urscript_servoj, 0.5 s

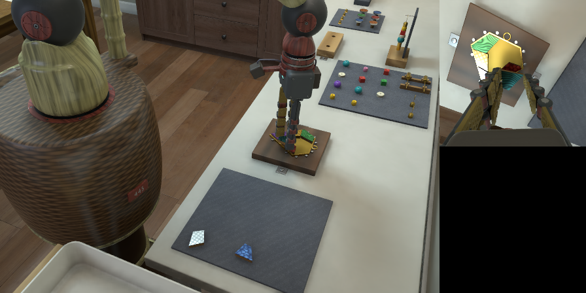R joints -33 11 35 105 -1 30 -6, 430 262 66, 0 -1 -100, 65 -76 1, 36. Torso joints 246. Camera 742 -411 640, -46 61 -64, 80 60 0
servoj([-0.5807, 0.1928, 0.6037, 1.8244, -0.0121, 0.5180, -0.1120])
rq_move(186)
set_torso([0.246])

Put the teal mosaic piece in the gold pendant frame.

servoj([-0.6288, 0.2402, 0.6001, 1.7752, 0.0077, 0.5218, 0.0518])
rq_move(197)
